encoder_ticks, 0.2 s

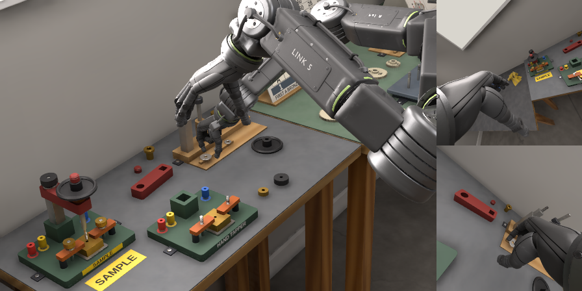R joints 86 35 -113 84 47 -64 99, 626 -219 83, 2 0 -100, 86 -50 2, 21, tips 13 16 104, 13 62 105, 5 37 63, -8 34 55, -18 33 50. L joints 164 68 -129 113 101 -81 40, 441 310 472, 0 0 -100, -100 0 0, 81, tips 13 10 103, 18 -89 104, 3 -90 105, -11 -90 102, -24 -88 86. Torso joints 800. Base. Camera 135 1287 1010, 26 -83 -50, -96 -26 -7
3030,2445,766,3001,2582,1323,3176,21,13,16,104,13,62,105,5,37,63,-8,34,55,-18,33,50,3918,2818,575,3336,3193,1126,2504,81,13,10,103,18,-89,104,3,-90,105,-11,-90,102,-24,-88,86,800,0,0,2048

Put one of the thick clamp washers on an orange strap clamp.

3019,2455,780,2939,2606,1271,3218,19,13,17,104,13,59,105,5,37,62,-8,34,55,-18,33,50,3918,2817,575,3336,3193,1126,2503,81,13,10,103,18,-89,104,3,-90,105,-11,-90,102,-24,-88,86,800,0,0,2048
